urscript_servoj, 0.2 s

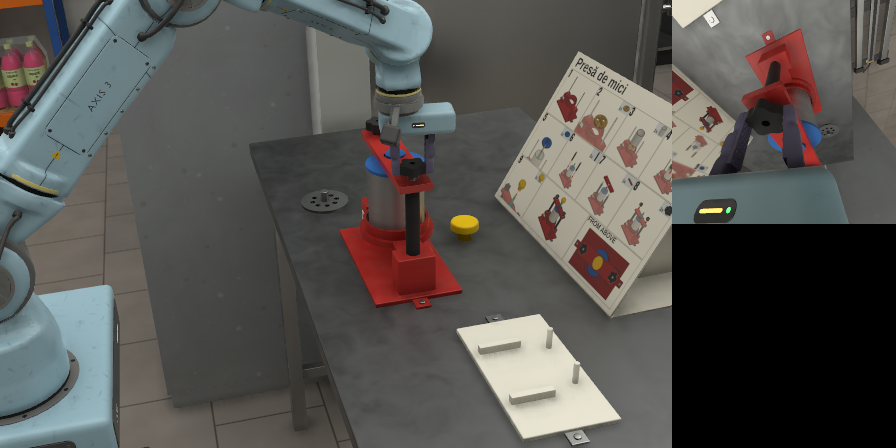R joints -14 38 3 81 -22 72 -82, 622 157 210, 0 0 -100, -98 18 0, 36. Torso joints 529. Base. Camera 309 -951 736, 17 87 -47, 97 -22 -5
servoj([-0.2418, 0.6693, 0.0522, 1.4120, -0.3831, 1.2479, -1.4351])
rq_move(127)
set_torso([0.529])
set_base([0.000, 0.000, 0.0000])

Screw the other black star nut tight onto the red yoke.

servoj([-0.3218, 0.6825, -0.0620, 1.3895, -0.3057, 1.2601, -1.0093])
rq_move(255)
set_base([0.000, 0.000, 0.0001])
